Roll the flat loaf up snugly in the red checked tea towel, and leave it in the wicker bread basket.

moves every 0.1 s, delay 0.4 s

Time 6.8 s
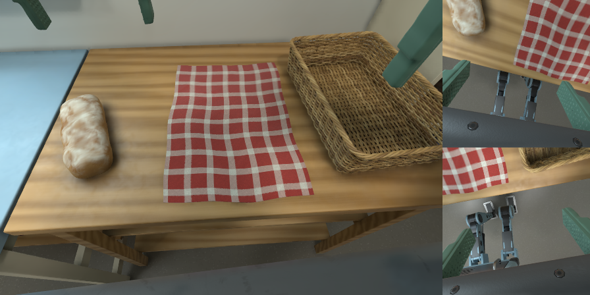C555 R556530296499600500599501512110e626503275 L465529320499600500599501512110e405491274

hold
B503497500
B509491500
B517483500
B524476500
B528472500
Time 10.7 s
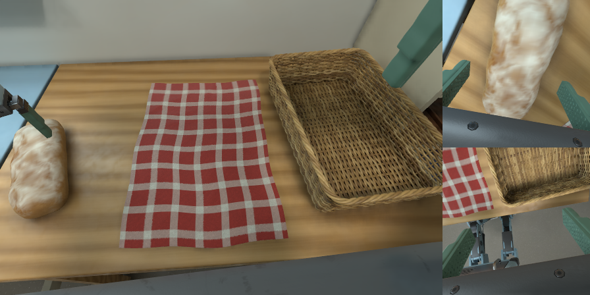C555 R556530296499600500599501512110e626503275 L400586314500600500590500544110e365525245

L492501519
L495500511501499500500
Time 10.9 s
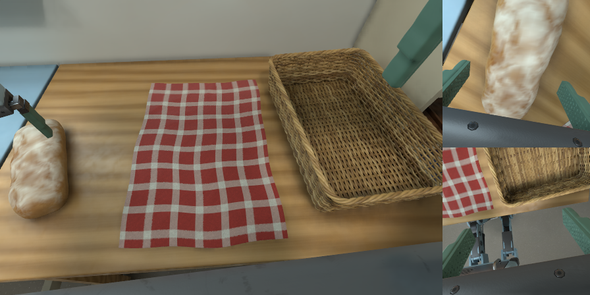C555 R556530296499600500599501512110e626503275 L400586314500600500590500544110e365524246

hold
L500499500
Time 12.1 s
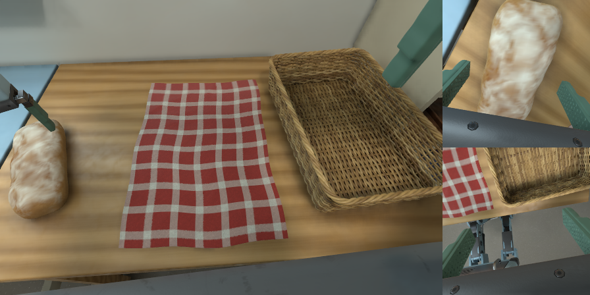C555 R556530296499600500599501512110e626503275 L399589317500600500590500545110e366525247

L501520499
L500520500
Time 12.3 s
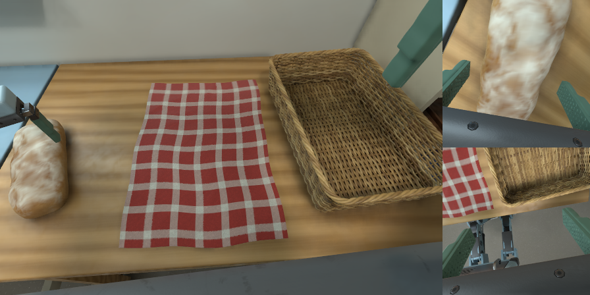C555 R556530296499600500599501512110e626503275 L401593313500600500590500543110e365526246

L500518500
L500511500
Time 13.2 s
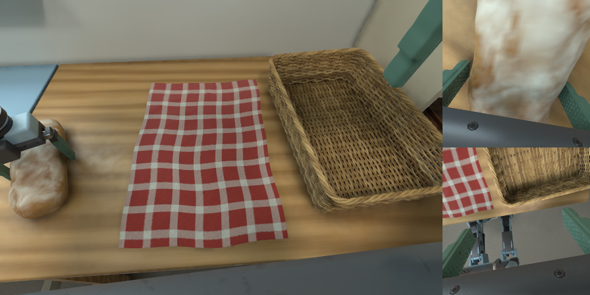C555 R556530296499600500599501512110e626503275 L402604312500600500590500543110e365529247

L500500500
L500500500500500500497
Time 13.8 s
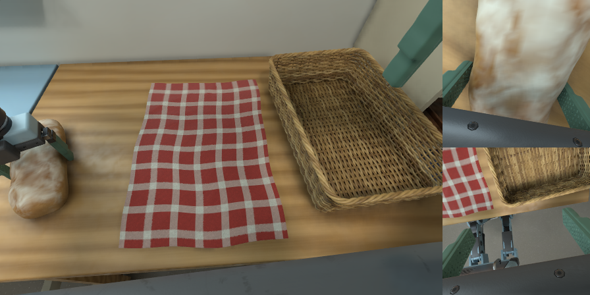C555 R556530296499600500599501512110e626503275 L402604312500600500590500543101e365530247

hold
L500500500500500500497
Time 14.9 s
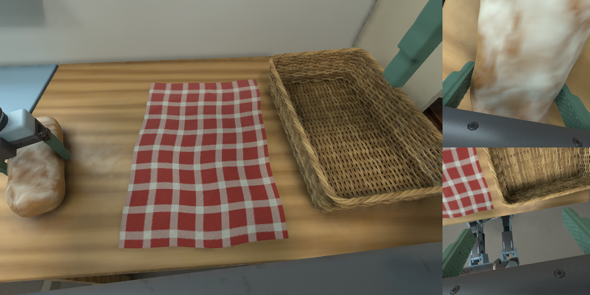C555 R556530296499600500599501512110e626503275 L402599312500600500590500544095e365528247

L561499516500476500497e535492543
L561499517500477500497
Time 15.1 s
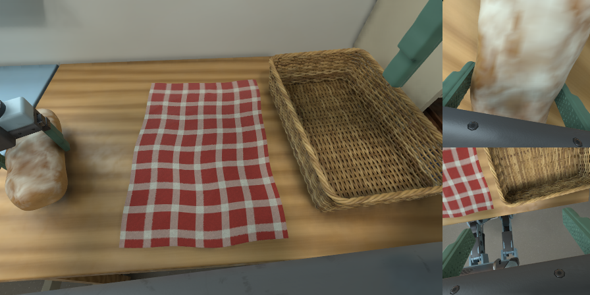C555 R556530296499600500599501512110e626503275 L410594314500600500585500552095e369524253

L560500516500477500497
L561498517500476500497
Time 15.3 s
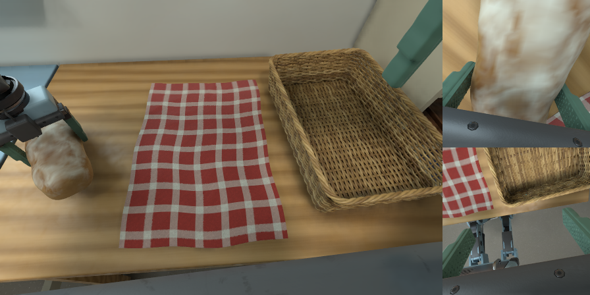C555 R556530296499600500599501512110e626502275 L422593317500600500576500565095e375523262

L560499516500476499500e547495532
L560499516500477499497
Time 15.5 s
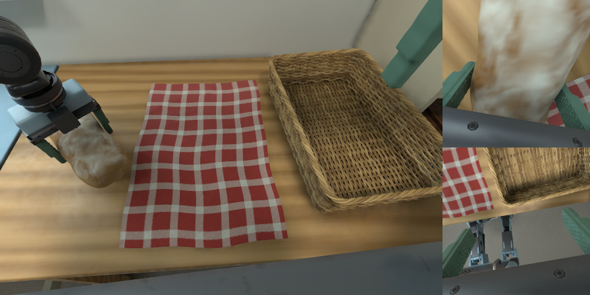C555 R556530296499600500599501512110e626503275 L436593321500600500563500578095e384521271

L560498517501477500500
L557502515500478500500
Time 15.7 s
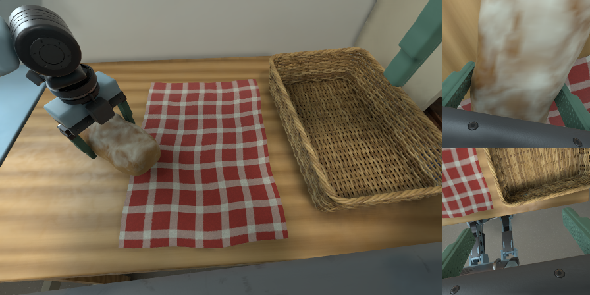C555 R556530296499600500599501512110e626502275 L449592325499600500548500588095e393521279

L551504514500481500500e549504516
L538509510501486500500
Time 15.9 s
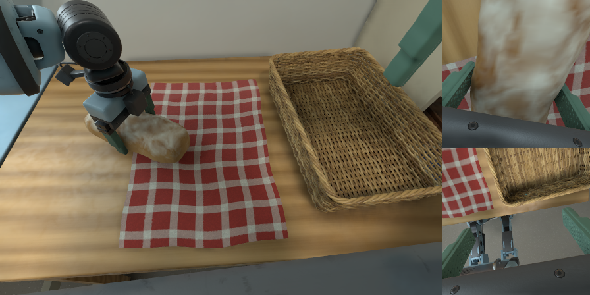C555 R556530296499600500599501512110e626503275 L462593328500600500532500595095e404520286

L521515506501492500497
L507521503500496499500
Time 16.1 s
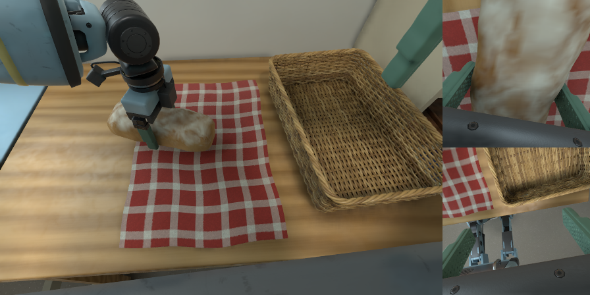C555 R556531296499600500599501512110e626503275 L475593332500600500515500599095e416521291

L501522501
L499516500
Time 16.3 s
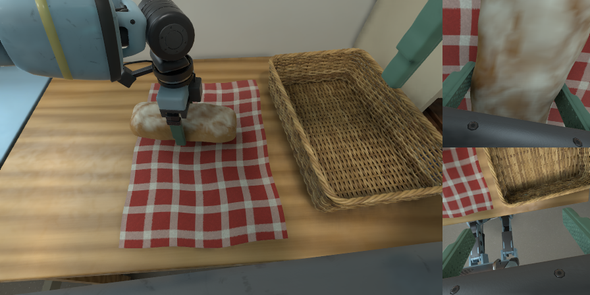C555 R556530296499600500599501512110e626503275 L486594335499600499502501600095e425522293

L500507500
L500501500
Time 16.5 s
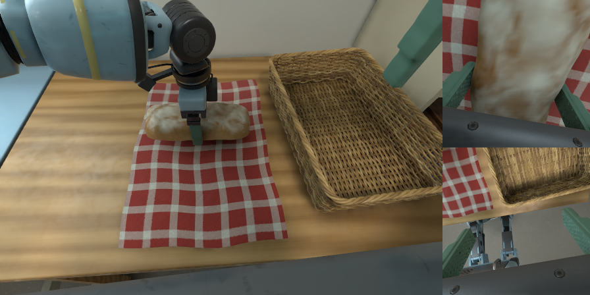C555 R556530296499600500599501512110e626503275 L489598336499600500497500600095e427525294

L500499500500500500497
L499500500500500500497
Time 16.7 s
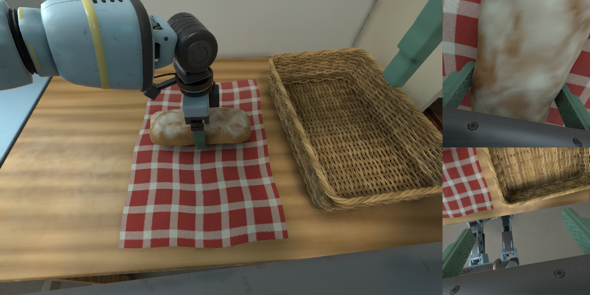C555 R556530296499600500599501512110e626503275 L489603336500600499496501600095e427528295

hold
L500500500
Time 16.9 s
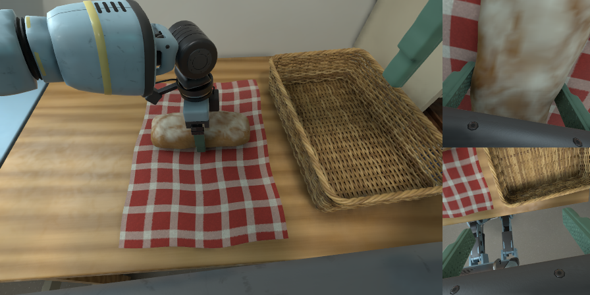C555 R556530296499600500599501512110e626503275 L489604336500600500496500600094e427528295

L500500500501500500497
L500500500501500500497
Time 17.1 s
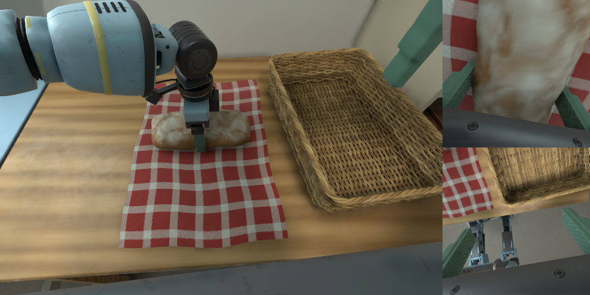C555 R556530296499600500599501512110e626503275 L489604336500600499496501600094e427528295

L500500500500500500497
L500500500500500500497
L500501500500500500497
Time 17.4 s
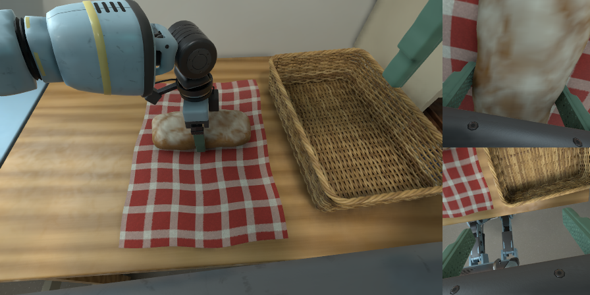C555 R556530296499600500599501512110e626503275 L489604336500600499496501600094e427528295

hold
hold
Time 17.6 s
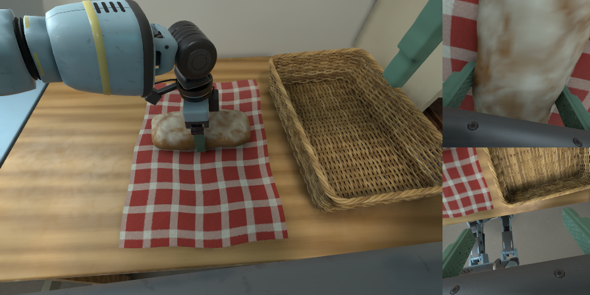C555 R556530296499600500599501512110e626503275 L489604336500600500496500600094e427528295

L500500500
R498502503500500500460 L500500500500500501517
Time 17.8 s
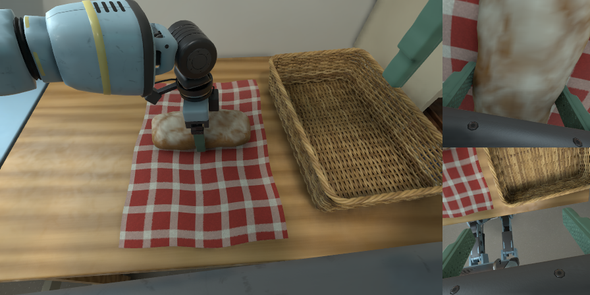C555 R556530296499600500599501512110e626503275 L489604336500600500496500600093e427528295

R493508514502500500460
R486514527504501500460 L500499501
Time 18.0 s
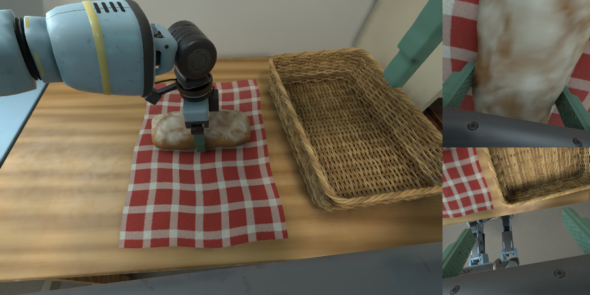C555 R556530296499600500599501512110e626503275 L489604336500600500496500600094e427528295

R479520538505501500461 L500496501
R476524544506501500500e481502521 L500490500
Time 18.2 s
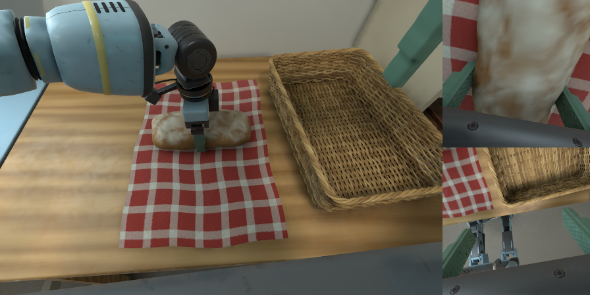C555 R556530297499600500599501512110e626503275 L489604336500600499496501600096e427528295

R475526547507502501500e478503522 L500476500e497484498
R474526549507502501500e476505523 L498463502501502500500e497477496
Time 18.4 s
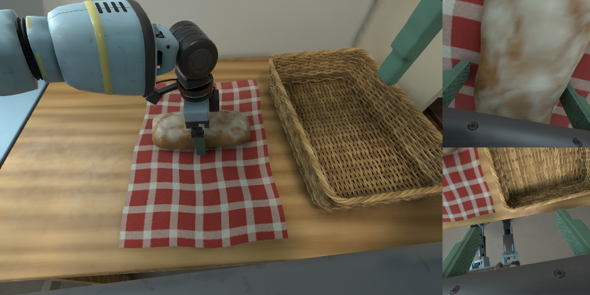C555 R553533302499600503599500511080e624503278 L489604336499600500496500600110e427528295

R474526549507501501500e474507523 L493461508502510502500
R474526549507501500500e473507522 L486469515503518503500
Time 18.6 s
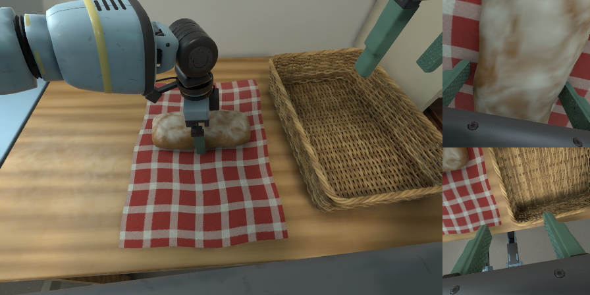C555 R548539311499600507599500510056e619504283 L489602336500600500496500600110e427527295

R474526549507502500500 L481483523505526505500
R473526549508502501500 L477496528506531506500
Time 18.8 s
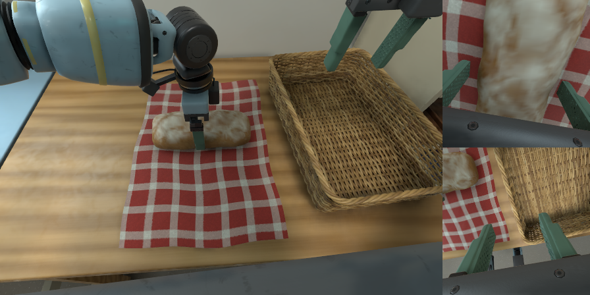C555 R542544322499599512600500509056e614505288 L489594336500600500497500600110e427522294

R474527549508501501500 L476502529506533506500
R474526550507501501500 L475502529506533506500
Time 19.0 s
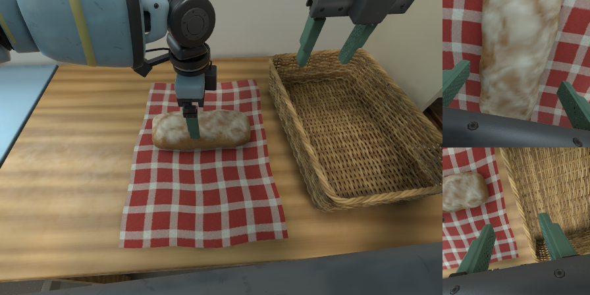C555 R537550332499599516600500508056e608506293 L486587339498600503510498599110e426518293

R474526549507501501500 L476502529506533507500e494501499
R476528547507502500500 L477502529506533507500e493501498
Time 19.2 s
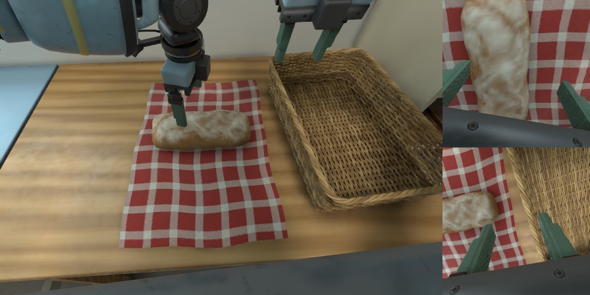C555 R531556343499598521600500507056e601509298 L481586345494600508533494594110e425519293

R480530544506502500500e466516512 L477500529507533506500e489503498
R483532539505501501500e469517510 L477501529507533506500e488506499
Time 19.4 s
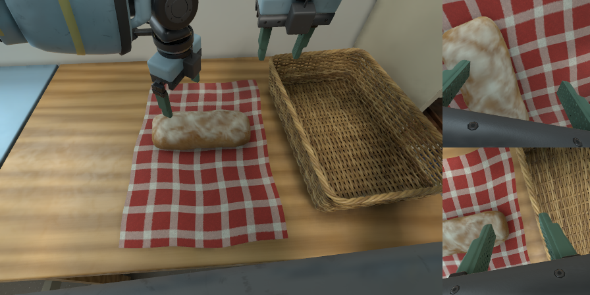C555 R525561354499597526600500506056e594512302 L476586352493599514555493583110e423520293

R488531533504500501500 L477500530507533506500
R494534526 L479504530506531506500
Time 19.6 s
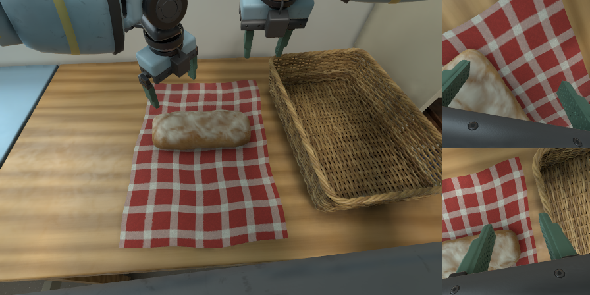C555 R520567364499595530600500505056e586516305 L471586358492598520574493566110e422520292

R497534523 L482511532505527506500
R499534520501500500500 L486518533504521505500
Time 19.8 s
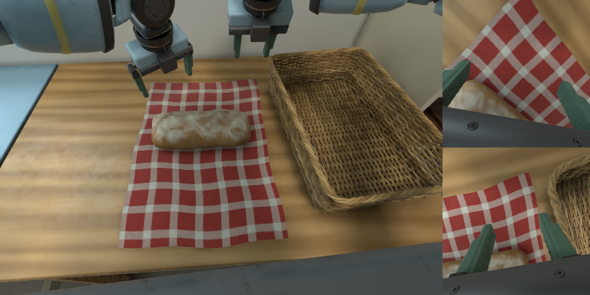C555 R516574372499594534600500504056e579520308 L465586364493596527589494546110e419521292

R500532517 L492523529503511502500
R500526513 L498522522
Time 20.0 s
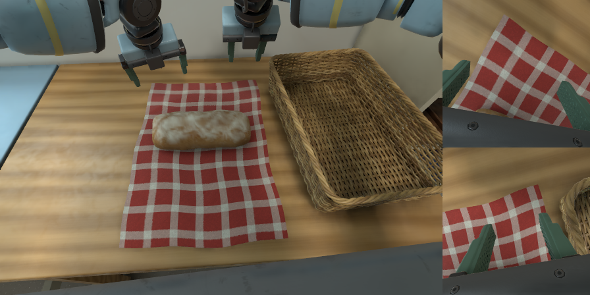C555 R514582378499594535600500504056e574525309 L461587371496595532597496523110e417524292

R500514507 L501513512
L501504504500500501500
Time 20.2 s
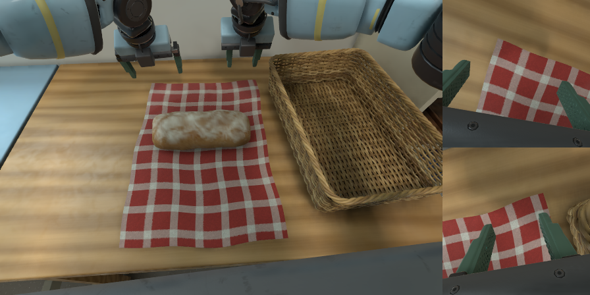C555 R514589383499594535600500504056e570529310 L457591378498594535600500507110e420529293

hold
L501500499500500500500
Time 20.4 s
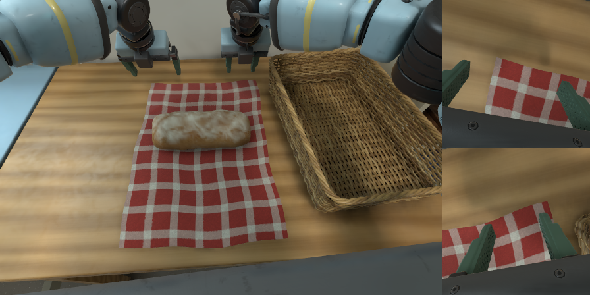C555 R514595386499594535600500504056e567533310 L456596383499593536600500504110e424533294

R500501500 L500502499500500500460
R499506499 L500506498500500500460
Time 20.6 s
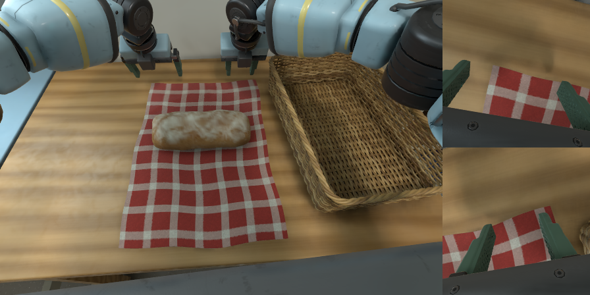C555 R514596386499593536600500504056e567534310 L456597384499593536600500504110e426534295

R497511497 L501512497500500500460e499501500
R497513497 L502513497500500500460
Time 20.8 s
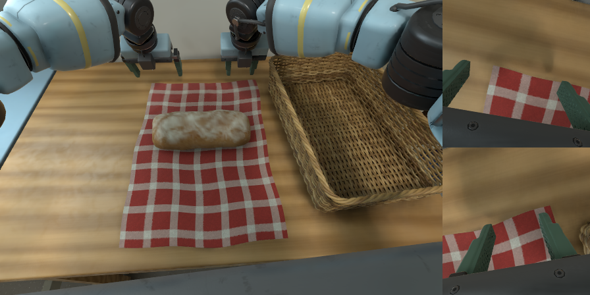C555 R514596386499593536600500504056e567534310 L457597384498593536600500504110e426534295

R498512497 L502511498500500500460
R499510498 L501510498500500500470
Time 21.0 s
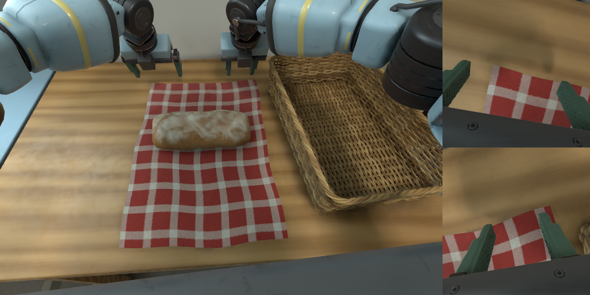C555 R514597386499593536600500504056e567535310 L457598384498593536600500504095e425535295

R500508500 L500508499
R500507500 L499507500
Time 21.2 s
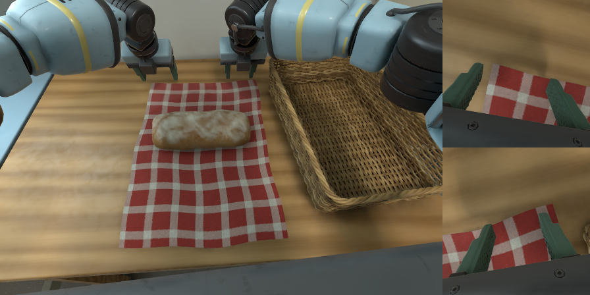C555 R513600385499593536600500504056e566536310 L457601383498593536600500504066e426535295

R500507500 L500507500
R500507500 L500507500
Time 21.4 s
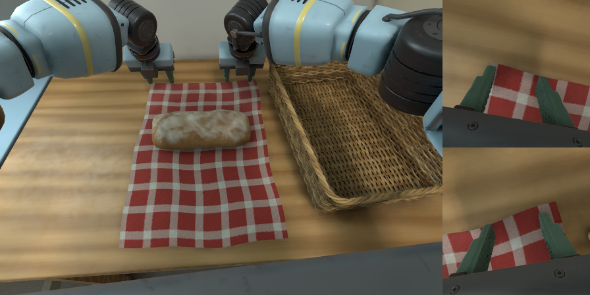C555 R513602385499593536600500504056e566537310 L457603382498593536600500504037e425536295

R500506500 L500506500
R500506500
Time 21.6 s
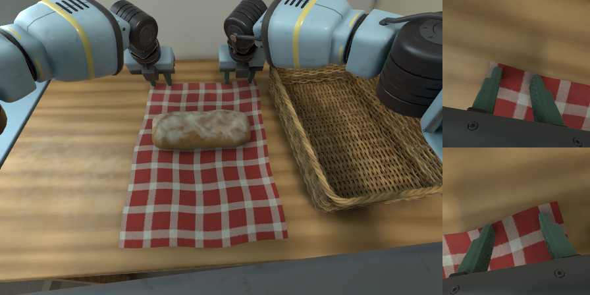C555 R513604385499593536600500504056e566538310 L457605382498593536600500504036e425537295

hold
hold
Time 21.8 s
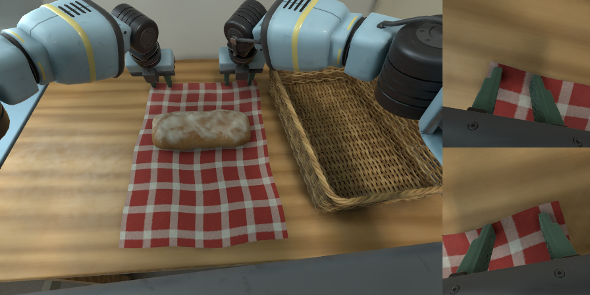C555 R513605385498593536600500504056e566538310 L457606383498593536600500504036e426538295

R499506500499500499490 L501506500499500499490
R498506500499500499490 L502506500499500499490
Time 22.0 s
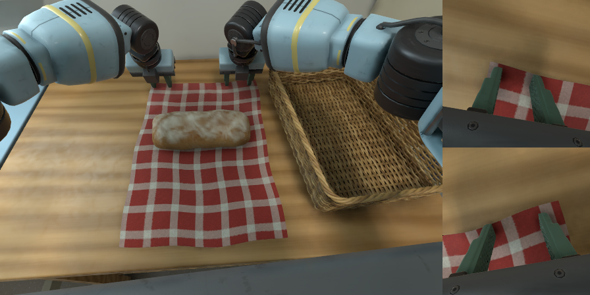C555 R512605385498593536600501504056e566539311 L457606383498593536600501504036e426538295

R497506500499500499490 L503506500499500499490
R497505500500500499490 L504506500499500500490
R496505500500500499490 L504505500500500500490
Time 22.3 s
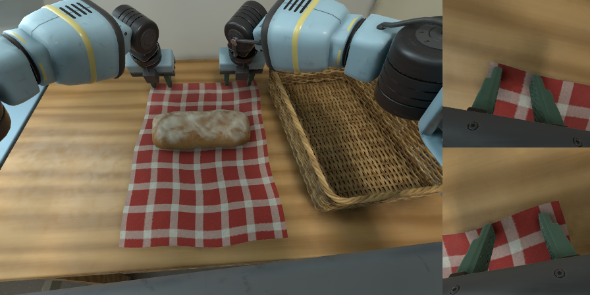C555 R512605385498593536600501504054e566539311 L457606383498593536600501504030e426538295

R496505500499500499490 L504505500500500499492
R495505500499500500490 L504505500499500499495
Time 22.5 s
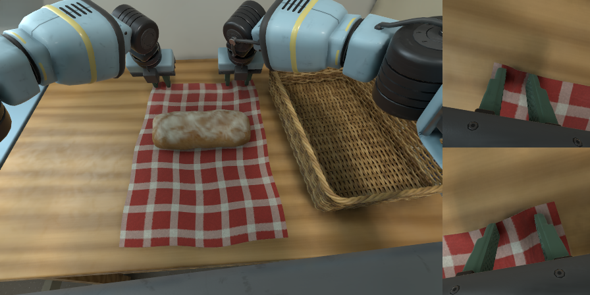C555 R512605385498593536600501504044e565539311 L457606383498593536600500504020e426538295

R495505500499500500490 L505504500
R495504500500500499490 L505504500
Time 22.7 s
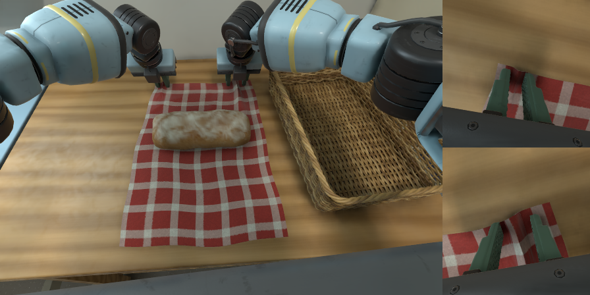C555 R511605385498593537600500504034e565539311 L458606383498593537600501504010e426538295

R495504500500500499492 L504504501
R494504500499500500493 L504503500
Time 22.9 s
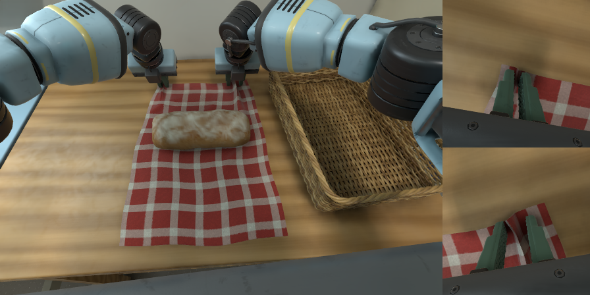C555 R510605385498593536600501504023e564539311 L459606383498593536600500504003e427538295

R495504500 L504503500
R495504500 L504503500
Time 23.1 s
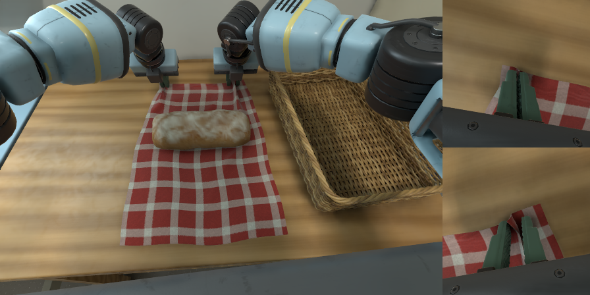C555 R508605385498593536600500504013e562539310 L460605383498593536600500504003e427538295

R496503500 L504503500
R496503500500500500500
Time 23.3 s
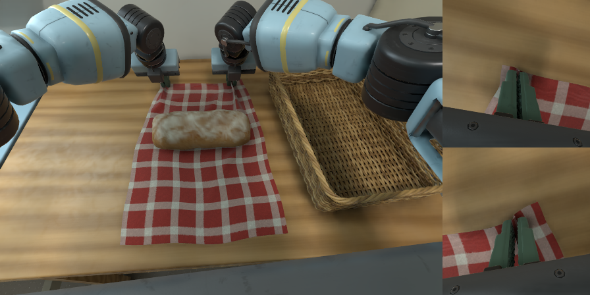C555 R507605385498593536600500504005e561539310 L460605383498593536600500504003e428538295

R496503500 L502503500
L502503500
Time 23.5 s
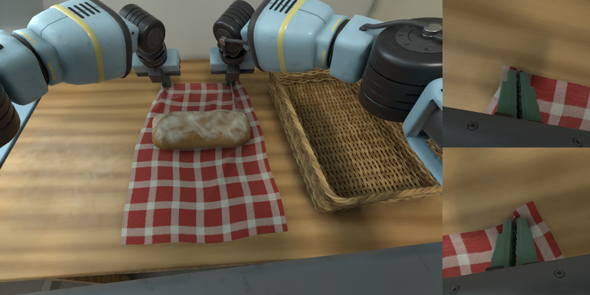C555 R507605385498593536600500504005e560539310 L461605383498593536600500504003e428538295

hold
hold
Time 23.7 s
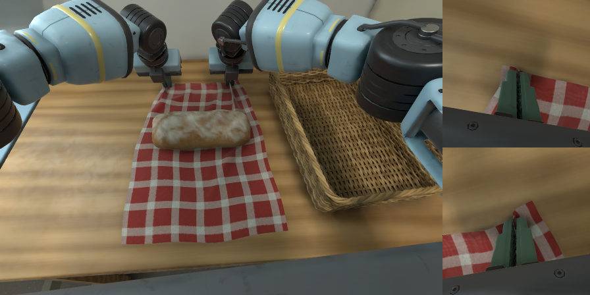C555 R506605385499593536600500504004e559539310 L461605383498593536600500504003e429538296

hold
R500490495 L501489495
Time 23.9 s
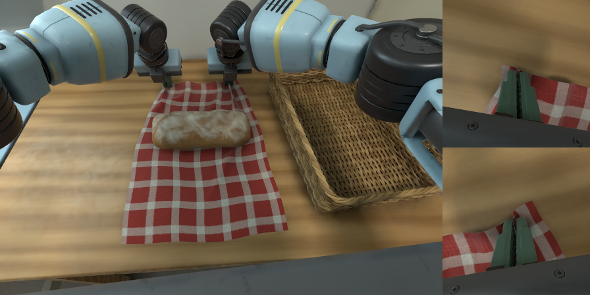C555 R505605385499593536600500504004e559539310 L462605383498593536600500504003e429538296

R500475490 L501474489
R500460484501500500495 L500459483501500500500e475469494
R500454478501500500500 L500454478e474465491
